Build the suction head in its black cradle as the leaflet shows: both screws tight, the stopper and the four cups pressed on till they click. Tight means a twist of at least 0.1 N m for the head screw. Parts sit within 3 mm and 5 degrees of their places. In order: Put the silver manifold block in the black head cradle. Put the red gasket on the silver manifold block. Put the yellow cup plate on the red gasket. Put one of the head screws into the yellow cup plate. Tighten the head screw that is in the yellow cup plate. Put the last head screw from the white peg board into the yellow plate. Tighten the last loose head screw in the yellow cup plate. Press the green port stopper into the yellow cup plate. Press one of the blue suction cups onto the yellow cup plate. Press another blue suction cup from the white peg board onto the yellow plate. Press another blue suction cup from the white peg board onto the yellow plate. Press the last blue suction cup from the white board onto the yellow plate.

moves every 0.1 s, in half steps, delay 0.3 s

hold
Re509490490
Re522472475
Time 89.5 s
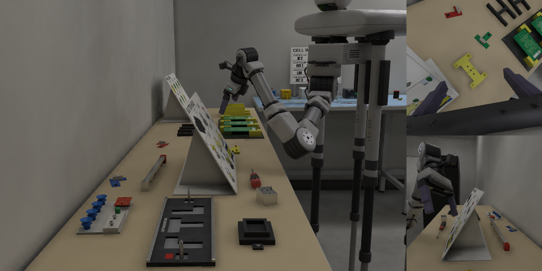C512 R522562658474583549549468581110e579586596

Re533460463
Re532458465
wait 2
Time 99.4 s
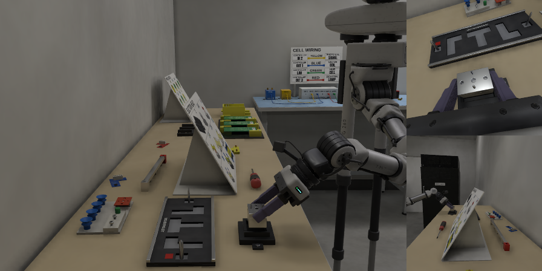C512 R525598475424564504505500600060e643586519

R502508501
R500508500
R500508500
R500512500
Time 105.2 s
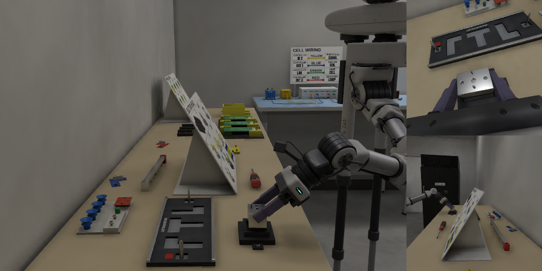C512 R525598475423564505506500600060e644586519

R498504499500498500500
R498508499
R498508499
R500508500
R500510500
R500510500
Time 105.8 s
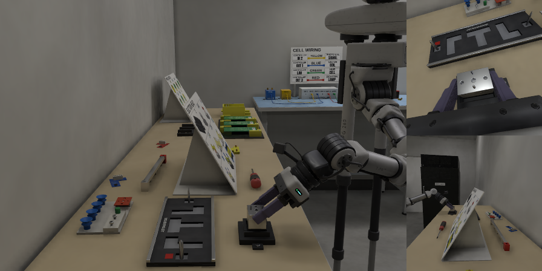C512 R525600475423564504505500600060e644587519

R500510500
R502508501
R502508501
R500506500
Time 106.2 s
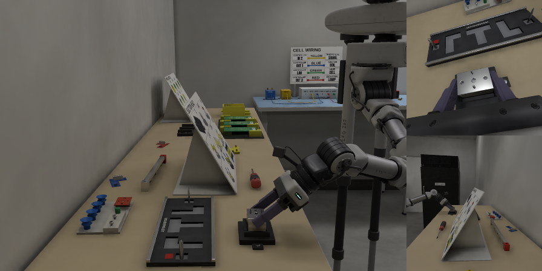C512 R525602475423564504505500600060e644588520

hold
hold
R500500500
hold
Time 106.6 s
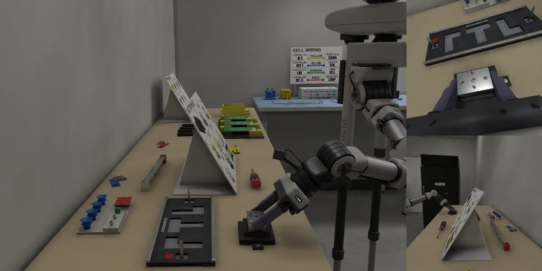C512 R525603475423564504505500600060e644588520

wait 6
R500500500500500500514
R500500500500500500512
hold
hold
hold
hold
R500492500
R500464500
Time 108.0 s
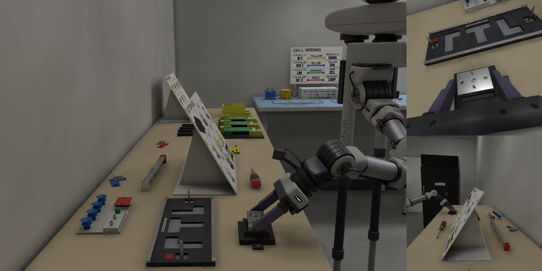C512 R525603475423564504505500600072e644588520

R500438500
R500436500
R497444503
R485438517499500498500
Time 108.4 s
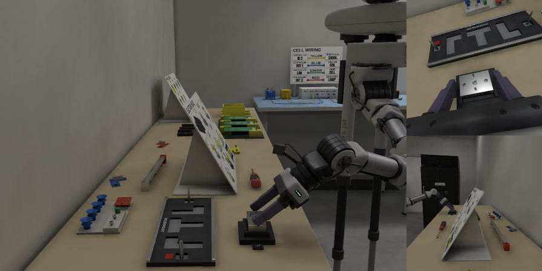C512 R525598475423564504505500600072e644587519

R473426530499500496504
R464418540500500494500
R459416543500498494500
R456416546500498494500
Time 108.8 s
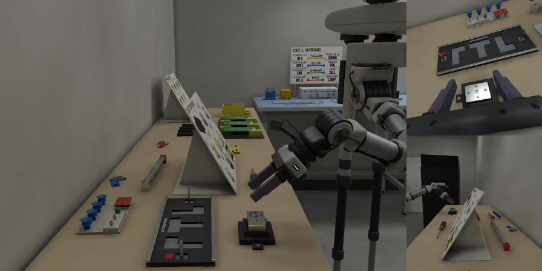C512 R522582478424565504505500600072e641576515

R454416547500498494500
R456416548
R457418544499500496500
R462426541500498494500
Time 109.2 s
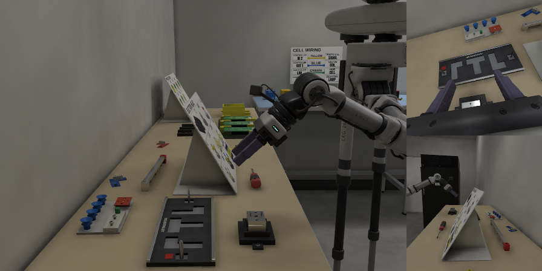C512 R513563488428569502503500600076e633562511

R465434538
R474450526501500496500
R483468518
R492484508
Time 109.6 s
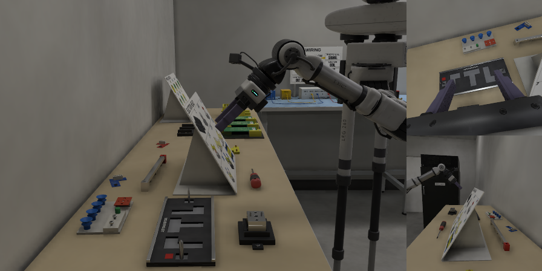C512 R505549496430571502502500600076e625552511

hold
R500500500
hold
hold
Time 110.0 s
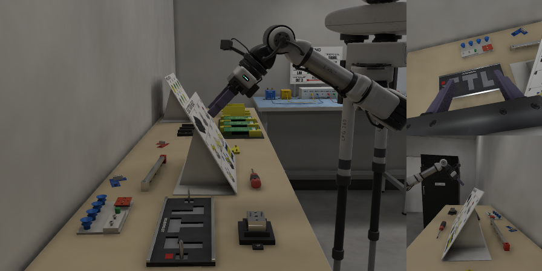C512 R502542499431572502503500600076e619545512

hold
B505502500
B517506501
B532512501
B543516502
B548518502
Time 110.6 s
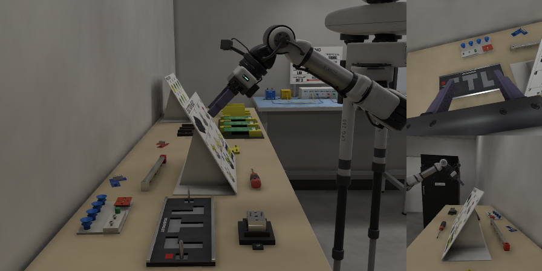C512 R501542498431572502503500600076e618545509

B545516502
B536513501
B522508501
hold
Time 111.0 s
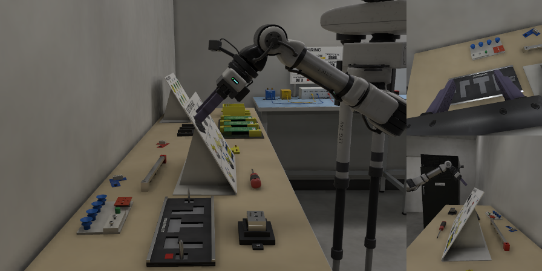C512 R492543479431572502502500600076e608545491

hold
hold
hold
hold
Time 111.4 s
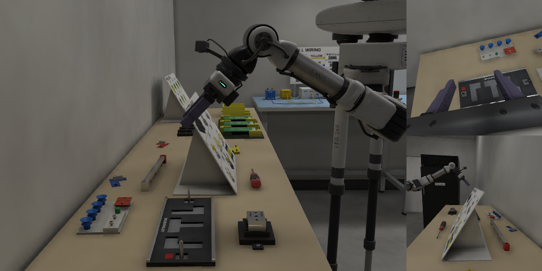C512 R487543471431572502502499600076e605545485

hold
hold
R489514511
R475530524501500498500
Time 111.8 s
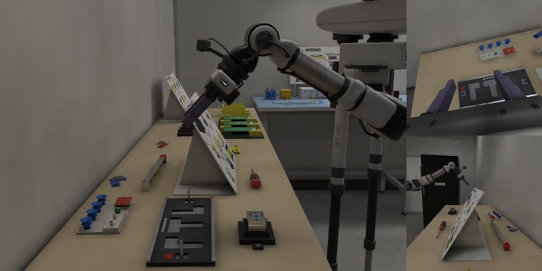C512 R488543472431572502502500600076e606545486

R460544541
R451554551499498498500
R445564557499498496500
R440566560501500496500
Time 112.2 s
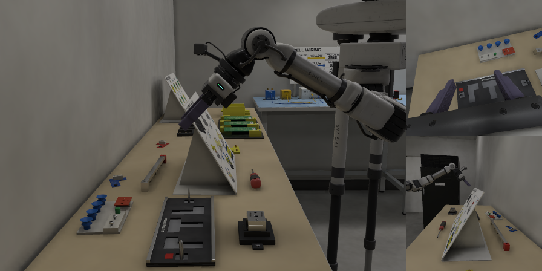C512 R485546475431573502502500600076e604546486

R439566562501500496500
R439568562499498496500
R439568562499498496500
R440568560
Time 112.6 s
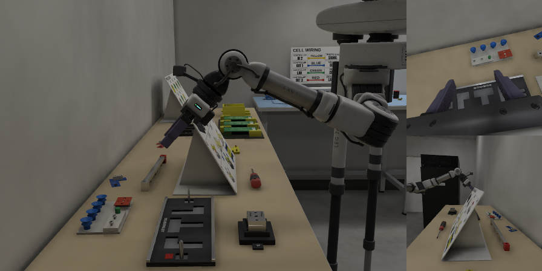C512 R472561488434575501501500600076e593551490

R440568560499500496500
R439568562
R439566562501498496500
R442566561e442526544
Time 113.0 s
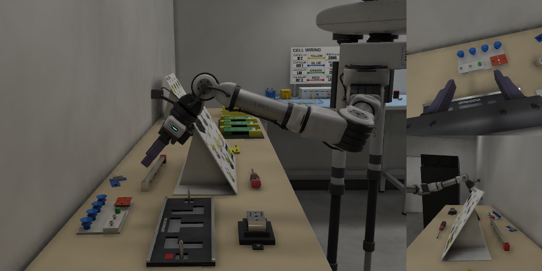C512 R460574500436577500500500600076e584554494

R445564555499500498500
R454560547499500496500
R468548533
R482538520
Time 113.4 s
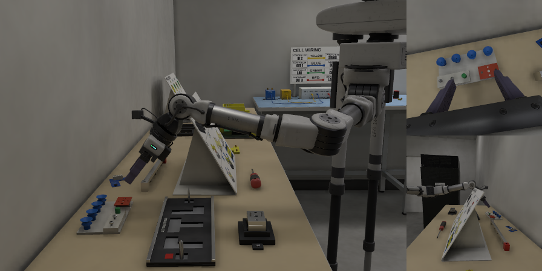C512 R445590515438579500500499600076e568560505

R492520508
R498506501
hold
hold
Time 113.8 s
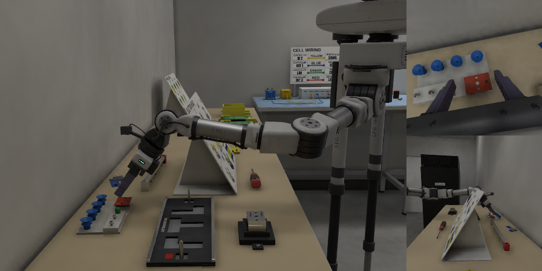C512 R439600521440580500500500600076e564562510

R500512500500500500494
R501526498
R501530498
R500526500500500500504
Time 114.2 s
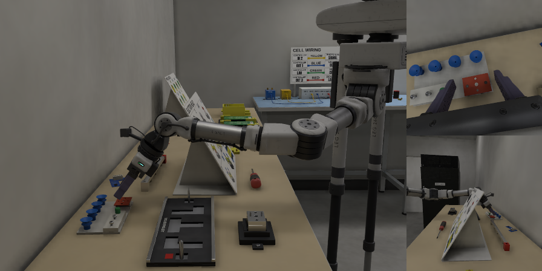C512 R439601521440580500500500600076e564562510

R500514500
R500504500
hold
R500500500500500500460
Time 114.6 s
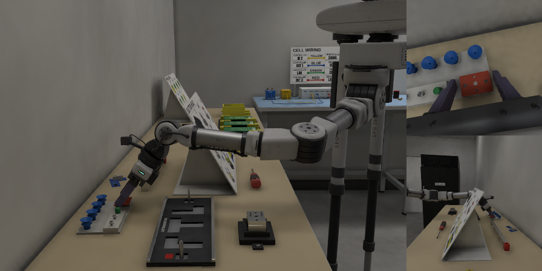C512 R439607521440580500500500600070e564565510

R500500500500500500460
R500500500500500500460
hold
R500500500500500500460
R500500500500500500490
R500488500500500500490
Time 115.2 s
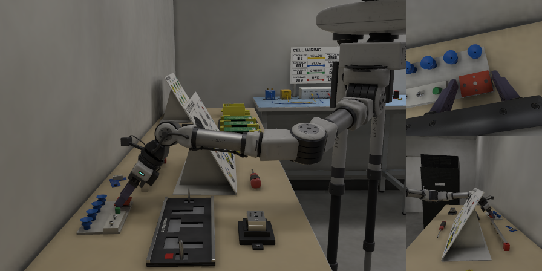C512 R439607521440580500500500600060e564565510

R500468500500500500490
R510448494
R528436487
R553444473500502500500
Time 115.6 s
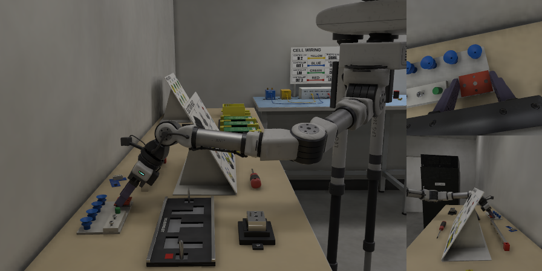C512 R439606521440580500500500600059e564565510

R576468459
R591488450501502498500
R597500450501502498500
R597502450
